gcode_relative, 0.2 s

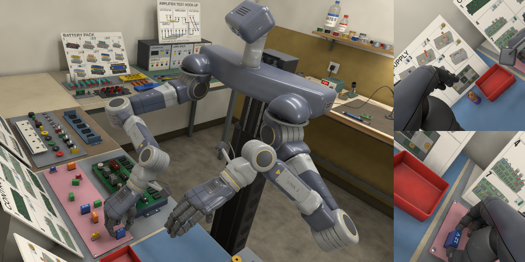R 525 42 35, 0 0 -100, 100 1 0, 16, tips 15 24 124, 15 67 125, 7 44 74, -10 40 66, -21 39 60. L 440 236 191, 19 -4 -98, -96 20 -20, 96, tips 15 12 123, 21 -106 124, 4 -106 125, -13 -107 122, -28 -104 102. Base. Camera 832 599 741, -62 -62 -48, -75 64 14

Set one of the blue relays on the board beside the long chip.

T1 G91 G1 X-0.1 Y0.2 Z-0.3 A0.0 B0.0 C0.0 S11.5
T1 M100 (thumb) -1.0 2.7 0.1
T1 M100 (index) 0.0 0.7 0.2
